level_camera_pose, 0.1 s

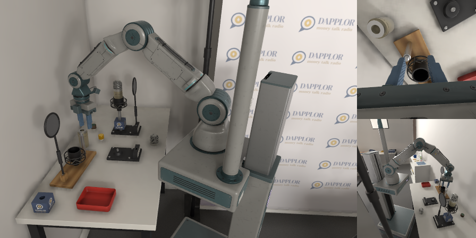R -410 606 1056, 0 100 -1, 89 -1 -46, 40. Base. Camera 786, 2 47 88, 100 -4 0
R398651514500600499589499454040 B500500500

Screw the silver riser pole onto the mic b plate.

R393655513500600499589500454040
